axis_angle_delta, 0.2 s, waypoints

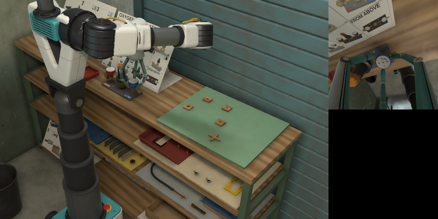R 421 54 928, 1 14 -99, -82 -56 -9, 56, tips 0 -34 199, 30 17 200, -30 17 200. Base. Camera -761 -1120 1971, 62 52 -59, 64 -77 1

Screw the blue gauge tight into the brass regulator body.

rotation: -0.05 0.25 -0.97 0.1; gripper: 4.6; thumb: 0.0 0.4 0.1; index: -0.5 -0.3 0.0; middle: 0.5 -0.2 0.0
base: 0.0 0.0 0.0
